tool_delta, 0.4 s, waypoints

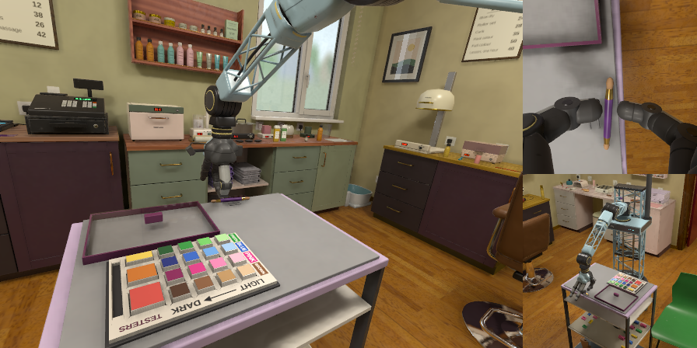R -108 288 727, 0 100 0, -38 0 92, 16, tips 0 -21 158, 30 124 157, 0 18 160, -30 124 157. Base. Camera 329, 2 28 96, 100 -8 0

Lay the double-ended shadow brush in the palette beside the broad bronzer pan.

R498500529499499500501t500499500i500500500m500499500r500501499 B500500500
